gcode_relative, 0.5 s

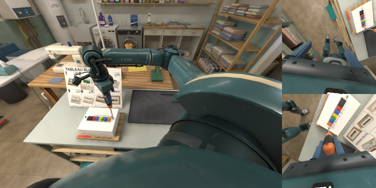R 439 -179 270, 0 1 -100, 100 -9 0, 32. L 341 161 462, 0 1 -100, 0 -100 -1, 109. Base. Head -45 44. Camera 87 -58 625, 51 -51 -70, -71 -71 0

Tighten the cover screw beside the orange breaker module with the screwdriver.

T1 G91 G1 X4.0 Y3.1 Z0.6 A-0.2 B-0.6 C61.5 S0.0
